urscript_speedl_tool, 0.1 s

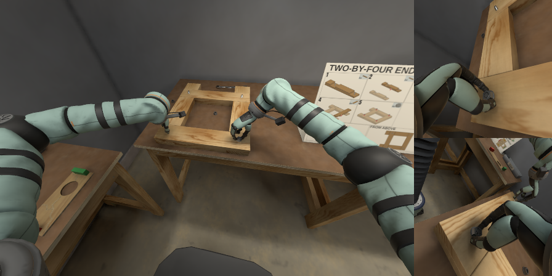R 113 411 375, 0 100 0, -99 0 -15, 7, tips 13 24 104, 13 51 105, 6 36 62. L -190 411 436, 1 100 1, 42 0 -91, 9, tips 13 -22 104, 13 -50 105, 5 -37 61. Base. Camera 462, -3 74 68, 100 3 0

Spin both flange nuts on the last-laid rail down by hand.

speedl(in_tool([-0.005, -0.003, 0.002, 0.02, -0.08, 0.09]), a=5) # right
rq_move(255) # right
set_thumb([-0.008, -0.056, 0.017]) # right
set_index([-0.009, 0.042, 0.025]) # right
set_middle([0.000, 0.000, 0.000]) # right
speedl(in_tool([0.000, 0.000, 0.000, 0.03, 0.01, 0.15]), a=5) # left
rq_move(255) # left
set_thumb([-0.009, 0.031, 0.007]) # left
set_index([-0.007, -0.038, 0.008]) # left
set_middle([0.000, -0.001, -0.010]) # left
set_base([0.000, 0.000, 0.00])
